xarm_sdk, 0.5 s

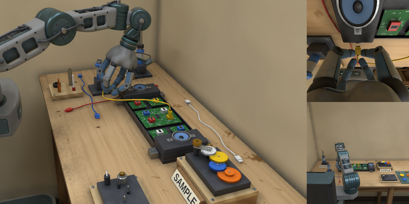R 474 -15 843, -41 -1 -91, -62 -73 29, 18, tips 0 -21 157, 22 0 157, 0 16 156, -17 0 155. Base. Camera 236 -1133 1359, 30 84 -45, 94 -33 3
arm.set_servo_cartesian([474.4, -15.5, 842.8, 162.2, 17.0, -45.9])
arm.set_gripper_position(94)
arm.move_thumb(0.0, -20.6, 156.8)
arm.move_index(21.8, 0.0, 157.1)
arm.move_middle(0.0, 16.2, 155.9)
arm.move_ring(-17.0, 0.0, 155.5)
base.move(0.0, 0.0, 0.0)

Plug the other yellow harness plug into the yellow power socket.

arm.set_servo_cartesian([487.1, -15.0, 836.9, 165.2, 14.2, -45.0])
arm.set_gripper_position(83)
arm.move_thumb(0.0, -18.7, 156.4)
arm.move_index(17.3, 0.0, 155.3)
arm.move_middle(0.0, 15.9, 155.8)
arm.move_ring(-16.9, 0.0, 155.5)
